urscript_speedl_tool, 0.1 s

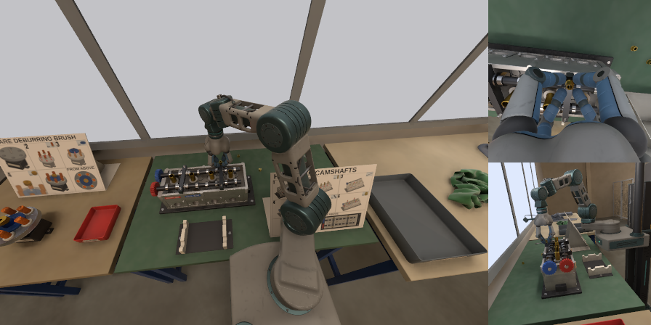R -110 567 503, 0 100 0, 84 0 -54, 24, tips 0 -22 156, 21 0 156, 0 21 156, -21 0 156. Base. Head -6 49. Camera 744, 0 75 66, 100 0 0

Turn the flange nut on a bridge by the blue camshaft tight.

speedl(in_tool([0.009, -0.005, -0.005, 0.00, 0.00, -1.86]), a=5)
rq_move(207)
set_thumb([0.000, 0.000, 0.000])
set_index([0.000, 0.000, 0.000])
set_middle([0.000, 0.000, 0.000])
set_ring([-0.011, 0.000, 0.010])
set_base([0.000, 0.000, 0.00])
set_head([0.00, 0.00])
